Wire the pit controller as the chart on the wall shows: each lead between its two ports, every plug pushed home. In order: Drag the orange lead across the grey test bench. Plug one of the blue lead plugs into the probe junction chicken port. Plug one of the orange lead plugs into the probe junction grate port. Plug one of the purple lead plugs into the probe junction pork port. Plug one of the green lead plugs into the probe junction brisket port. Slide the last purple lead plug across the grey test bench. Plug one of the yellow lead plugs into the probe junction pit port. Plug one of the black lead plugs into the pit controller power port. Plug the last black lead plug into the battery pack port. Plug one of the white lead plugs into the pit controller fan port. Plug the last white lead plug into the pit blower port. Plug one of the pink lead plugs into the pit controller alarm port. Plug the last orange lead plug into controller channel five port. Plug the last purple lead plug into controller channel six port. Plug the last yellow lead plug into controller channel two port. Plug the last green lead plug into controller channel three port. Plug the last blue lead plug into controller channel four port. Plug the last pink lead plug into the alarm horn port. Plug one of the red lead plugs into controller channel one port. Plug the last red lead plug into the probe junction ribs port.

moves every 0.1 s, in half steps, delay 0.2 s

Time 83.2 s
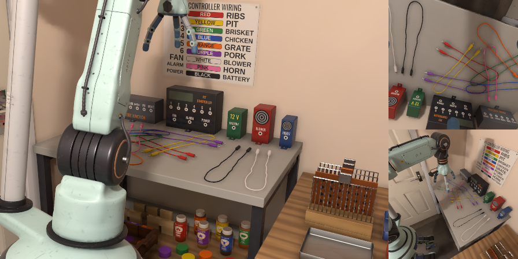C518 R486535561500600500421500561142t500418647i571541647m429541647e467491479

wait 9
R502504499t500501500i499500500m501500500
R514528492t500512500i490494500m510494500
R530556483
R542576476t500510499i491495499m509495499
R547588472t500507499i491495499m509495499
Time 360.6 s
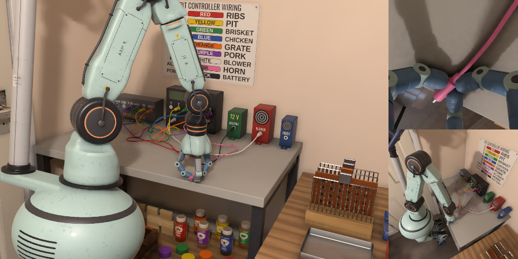C518 R506634544500600500594500466008t500485632i508506631m492506631e469493536

R511406509500494500500t500509494i496493495m503493496
R525406520498482501500t500510493i495492494m504492495
R540416531498466501500t500511492i494491493m505491493
R550436539498452501500t500512492i493491493m506490493
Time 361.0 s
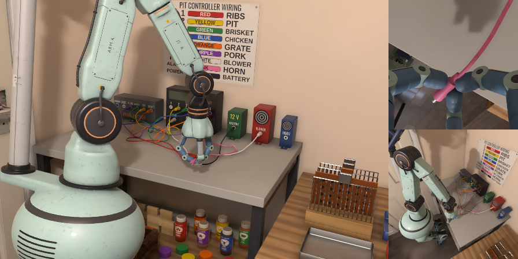C518 R507618545501600500595499468007t500485632i508506631m492506631e455488530

R551458541500442500500t500511492
R548474540500440500500t500511493i494491494m505490494
R545482537498440501500
R544488536497438500500
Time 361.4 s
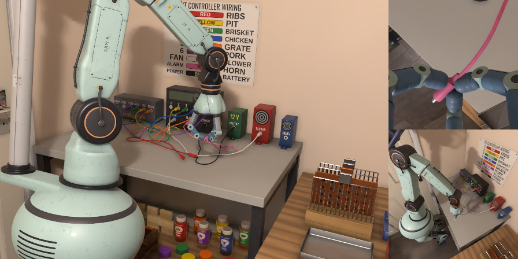C518 R517604552501600500600499501007t500485632i508506630m492506631e453488529

R544492536497438500500
R543494534497440497500
R543496534497440497500
R543498537496440495500
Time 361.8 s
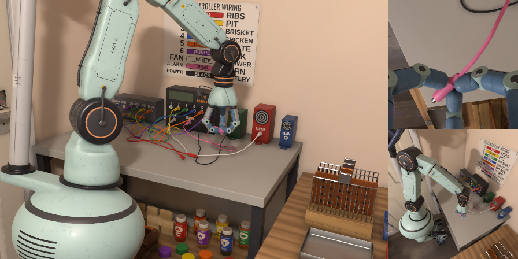C518 R527600560501600498589500546007t500485632i508506631m492506631e460490533

R543500534496440495500t500511492i495490494m504490494
R543502534498440494500
R541502536499440493500
R540502534499442493500
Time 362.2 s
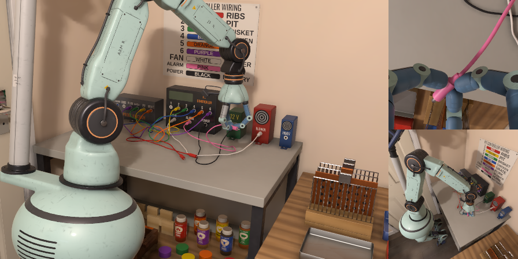C518 R536600568504600496559501581007t500485632i508506631m492506631e467493537

R543504534498440491500
R543506534499440493500
R543508534500440494500t500512492i496490495m503490495
R543508534502440493500
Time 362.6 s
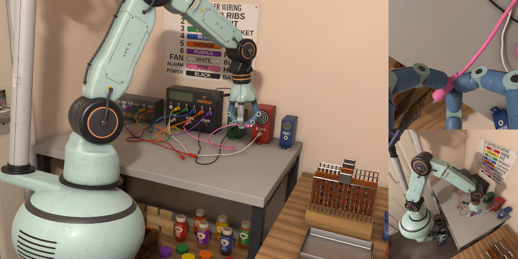C518 R546600576511599498517500599007t500485632i508505631m492506631e473496541

R542510533503440492500
R542512533503440492500
R542512533503440492500
R543512534505440493500
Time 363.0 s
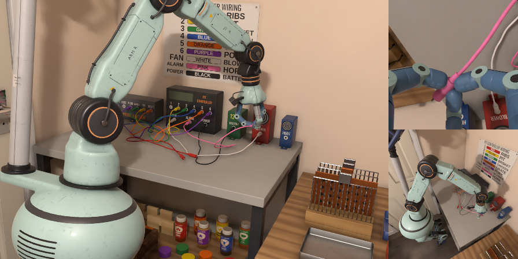C518 R556602584515599505471500596007t500485632i508505631m492506631e479500544

R542514533505440493500
R542516533505440493500
R542516533506440495500
R542520533507440496500
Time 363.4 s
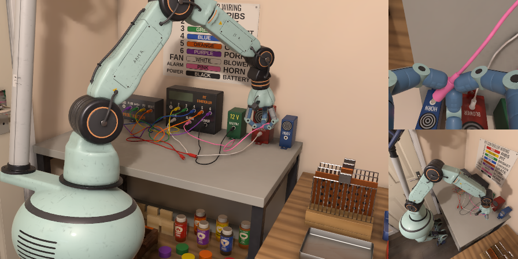C518 R565605591515598514432500573007t500485632i508505631m492505631e486506547

R545524537507438496500
R551532543507440496500
R557542548509444498500
R557556551509458498500
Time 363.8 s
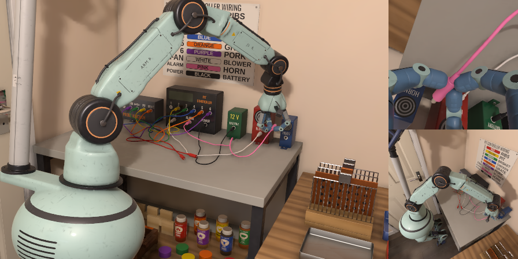C518 R574609599509597524406500535007t500485632i508505631m492505631e497515550

R552566551506474498500
R537562540504488499500
R521552527
R509530513
